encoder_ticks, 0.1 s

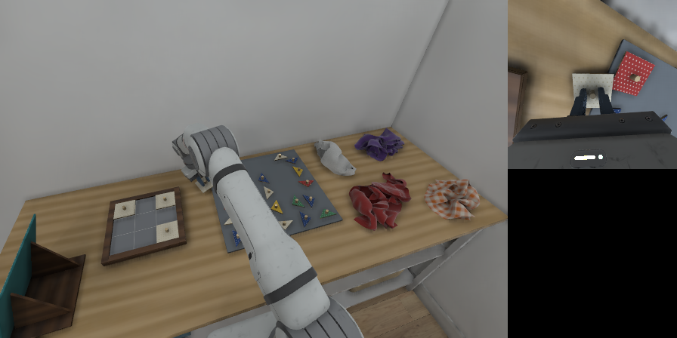R joints -14 66 61 -16 52 -4, 757 118 826, 8 -20 -98, 45 -87 22, 21. Torso joints 541. Base. Camera 3 126 1577, 70 -21 -68, -29 -96 0
1894,2801,2745,1866,2638,2004,21,541,0,0,2048

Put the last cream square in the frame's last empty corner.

1894,2800,2745,1866,2638,2004,0,541,0,0,2048
